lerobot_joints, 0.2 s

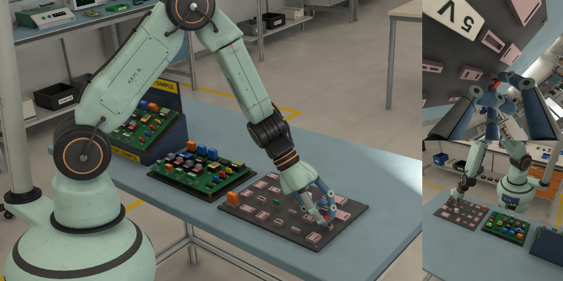R joints 30 33 120 -93 25 143, 358 -357 22, 6 -57 -82, 9 -81 58, 27, tips 0 29 103, 16 9 148, -14 7 147. Torso joints 286. Base. Camera -528 -937 740, 62 66 -43, 69 -72 -9
{"j1.pos": 30.0, "j2.pos": 33.5, "j3.pos": 120.0, "j4.pos": -93.0, "j5.pos": 24.6, "j6.pos": 142.9, "grip.pos": 19, "thumb_x.pos": 0.0, "thumb_y.pos": 28.8, "thumb_z.pos": 102.7, "index_x.pos": 16.5, "index_y.pos": 9.4, "index_z.pos": 147.8, "middle_x.pos": -14.3, "middle_y.pos": 7.4, "middle_z.pos": 147.1, "t1.pos": 286.0, "forward.pos": 0.0, "left.pos": 0.0, "turn_left.pos": 0.0}

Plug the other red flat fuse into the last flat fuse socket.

{"j1.pos": 30.0, "j2.pos": 32.5, "j3.pos": 120.1, "j4.pos": -91.0, "j5.pos": 24.6, "j6.pos": 140.7, "grip.pos": 8, "thumb_x.pos": 0.0, "thumb_y.pos": 28.7, "thumb_z.pos": 102.7, "index_x.pos": 9.5, "index_y.pos": 8.8, "index_z.pos": 145.2, "middle_x.pos": -7.9, "middle_y.pos": 6.8, "middle_z.pos": 144.6, "t1.pos": 286.0, "forward.pos": 0.0, "left.pos": -0.1, "turn_left.pos": 0.0}
